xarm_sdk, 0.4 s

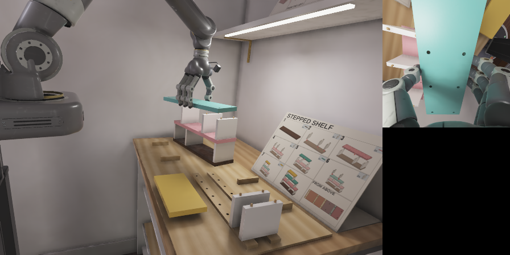R 610 108 291, -2 -1 -100, -97 -23 2, 104, tips 0 -66 176, 30 61 178, 0 61 178, -30 61 178. Base. Camera 122 -715 419, 48 84 -25, 88 -48 6
arm.set_servo_cartesian([609.6, 108.2, 291.3, 178.8, 0.0, -76.7])
arm.set_gripper_position(578)
arm.move_thumb(0.0, -66.1, 175.6)
arm.move_index(30.3, 60.7, 178.1)
arm.move_middle(0.0, 60.7, 178.1)
arm.move_ring(-30.3, 60.6, 177.9)
base.move(0.0, 0.0, 0.0)

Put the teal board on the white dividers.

arm.set_servo_cartesian([609.6, 126.9, 277.9, 178.7, -0.1, -86.3])
arm.set_gripper_position(496)
arm.move_thumb(0.0, -30.2, 172.7)
arm.move_index(30.3, 41.6, 177.9)
arm.move_middle(0.0, 42.6, 177.9)
arm.move_ring(-30.3, 40.4, 177.5)
base.move(-0.1, 0.0, 0.0)
